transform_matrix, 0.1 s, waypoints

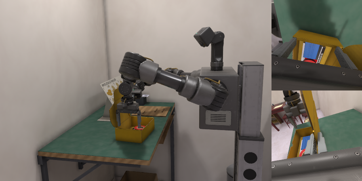R 570 -69 177, 8 95 -31, 100 -8 0, 7. L 504 135 101, -1 -5 -100, 100 -9 0, 107. Base. Camera 97 1395 553, 27 -94 -20, -96 -27 -4
right matrix: 0.028 0.997 0.077 0.570 0.304 -0.082 0.949 -0.069 0.952 -0.003 -0.306 0.177; gripper: 0.007
left matrix: 0.093 0.996 -0.007 0.504 0.995 -0.093 -0.045 0.135 -0.046 -0.003 -0.999 0.101; gripper: 0.107
base: 0.000 0.000 0.000

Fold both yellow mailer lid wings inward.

right matrix: 0.027 0.996 0.087 0.571 0.311 -0.091 0.946 -0.068 0.950 0.002 -0.312 0.172; gripper: 0.005
left matrix: 0.090 0.995 -0.029 0.514 0.957 -0.095 -0.275 0.169 -0.276 -0.003 -0.961 0.126; gripper: 0.060
base: 0.000 0.000 0.001
